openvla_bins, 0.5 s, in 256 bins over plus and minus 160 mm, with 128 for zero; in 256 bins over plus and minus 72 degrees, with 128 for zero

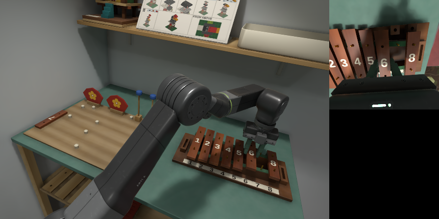R 342 167 780, -9 85 52, 93 26 -26, 33. Base. Camera 606, 9 -85 -51

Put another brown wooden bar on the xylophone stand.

127 135 132 128 128 128 1 128 128 128
